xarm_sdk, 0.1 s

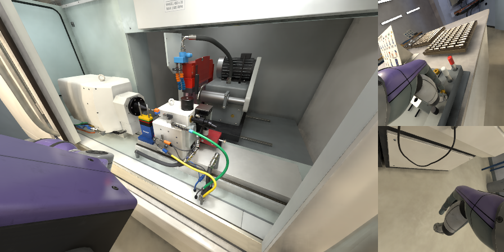R 60 -372 640, -48 4 -88, 68 -62 -39, 13, tips 14 27 125, 15 67 125, 6 43 74, -10 40 66. L -88 807 977, 0 16 -99, 82 -57 -9, 0, tips 15 -36 124, 16 -59 125, 6 -44 69, -10 -40 61. Base. Head 37 31. Camera 76 54 1456, 68 52 -52, 60 -80 0
right.set_servo_cartesian([59.5, -372.1, 639.7, -155.8, 15.7, 54.3])
right.set_gripper_position(116)
right.move_thumb(14.4, 27.0, 124.6)
right.move_index(15.1, 66.7, 125.4)
right.move_middle(6.2, 43.5, 74.2)
right.move_ring(-9.8, 40.2, 65.6)
left.set_servo_cartesian([-87.5, 807.3, 977.5, -174.8, -7.6, 54.4])
left.set_gripper_position(2)
left.move_thumb(14.9, -36.2, 124.1)
left.move_index(16.4, -59.1, 125.3)
left.move_middle(6.3, -43.6, 68.9)
left.move_ring(-9.8, -40.2, 60.6)
base.move(0.0, 0.0, 0.0)
head.move(37.2, 31.4)

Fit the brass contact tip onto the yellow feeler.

right.set_gripper_position(113)
right.move_thumb(14.5, 27.5, 124.1)
right.move_index(14.9, 65.8, 124.9)
right.move_middle(6.3, 43.2, 74.0)
right.move_ring(-9.8, 40.2, 65.7)
left.set_servo_cartesian([-87.5, 807.3, 979.9, -174.7, -7.6, 54.4])
left.set_gripper_position(0)
left.move_thumb(15.8, -46.5, 120.9)
left.move_index(17.5, -48.4, 121.9)
left.move_middle(6.3, -43.6, 66.4)
left.move_ring(-9.8, -40.2, 58.6)
base.move(-0.2, 0.1, 0.0)
